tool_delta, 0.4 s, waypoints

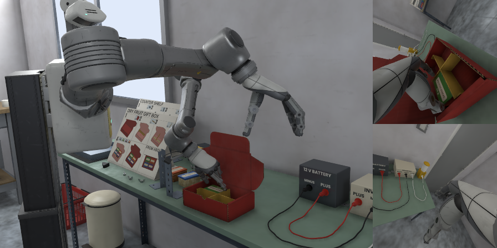R 198 232 937, 0 100 0, 100 0 -9, 104, tips 9 -10 133, 25 112 135, 7 113 135, -11 113 131. L 80 545 1389, 35 88 32, -68 1 73, 55, tips 11 -3 134, 17 -98 136, 7 -48 68, -11 -46 60. Base. Camera 613, -1 22 98, 100 5 0

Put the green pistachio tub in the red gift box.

R500500500t500500500i500500500m500500500r500500500 L500500500500500500503t500502500i500498500m500501504r500501503
